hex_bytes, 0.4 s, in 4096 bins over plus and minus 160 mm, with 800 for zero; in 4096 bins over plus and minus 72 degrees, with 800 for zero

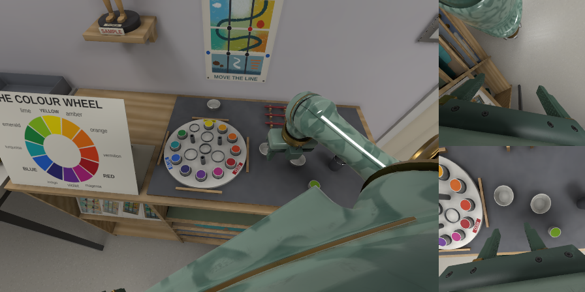R 177 498 312, -2 99 14, 100 1 4, 50. L -327 722 -56, -3 99 10, -77 4 -63, 110. Base. Head -30 55. Camera 1428, 0 82 57, 100 0 0

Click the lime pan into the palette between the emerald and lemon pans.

5C6C308437F776582F8AA800800800800800800000800800800800800
